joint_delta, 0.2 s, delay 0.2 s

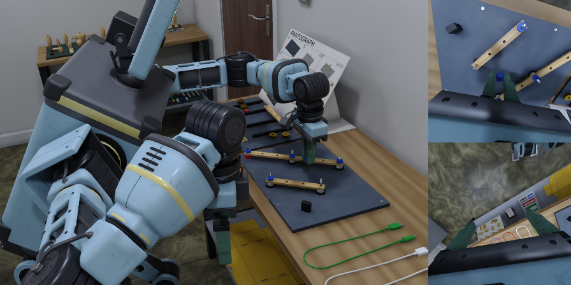R joints 146 81 -82 125 -67 114 -130, 349 -384 230, 0 -1 -100, 0 100 -1, 110. L joints 120 21 -83 82 88 -97 80, 569 93 87, -1 0 -100, -33 94 1, 17. Torso joints 342. Base. Camera 386 -995 744, -6 88 -48, 100 3 -8

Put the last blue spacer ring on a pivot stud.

R500500500500501500501500 L497390499353479511461483 B500500500
